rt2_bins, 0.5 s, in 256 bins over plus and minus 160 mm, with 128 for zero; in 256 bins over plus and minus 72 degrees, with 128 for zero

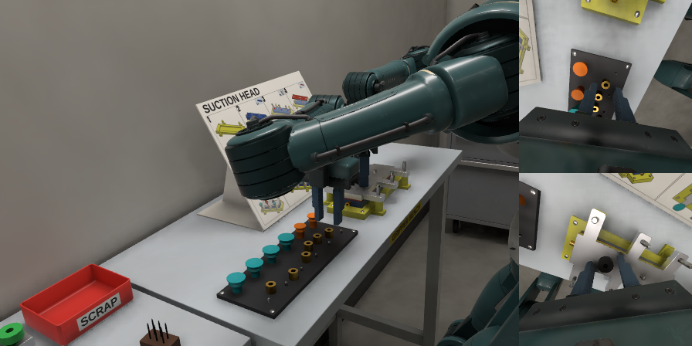R 354 -43 61, 0 0 -100, 61 -79 0, 41. L 336 151 54, 1 0 -100, -100 -1 -1, 30. Base. Camera -67 893 468, 57 -75 -35, -81 -58 -8

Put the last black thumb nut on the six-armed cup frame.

0 128 88 147 128 128 152 159 128 128 123 128 128 128 186 128 128 128
